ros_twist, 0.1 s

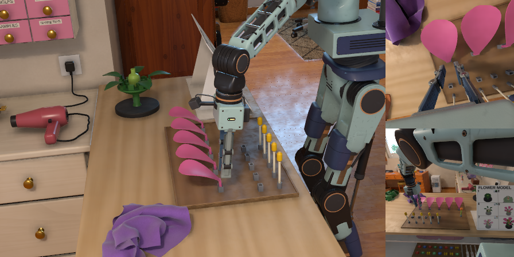R 496 527 856, 9 0 -100, 1 -100 0, 28. Base. Camera 650 1708 1527, -6 -90 -42, -99 10 -7

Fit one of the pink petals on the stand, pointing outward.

twist: {linear: {x: 0.004, y: 0.001, z: -0.042}, angular: {x: 0.00, y: 0.00, z: 0.00}}
gripper: {position: 0.028}
cmd_vel: {linear: {x: 0.000, y: 0.000}, angular: {z: 0.00}}
